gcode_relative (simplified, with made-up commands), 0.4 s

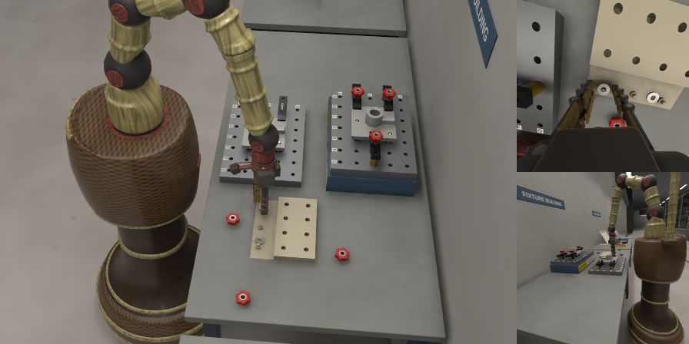R 415 -152 31, -1 0 -100, 26 -97 -1, 38. Base. Camera 494 -1280 1427, -5 67 -74, 100 8 0

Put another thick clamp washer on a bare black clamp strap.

G91 G1 X0.0 Y0.0 Z0.0 A0.0 B0.0 C0.0 S17.7
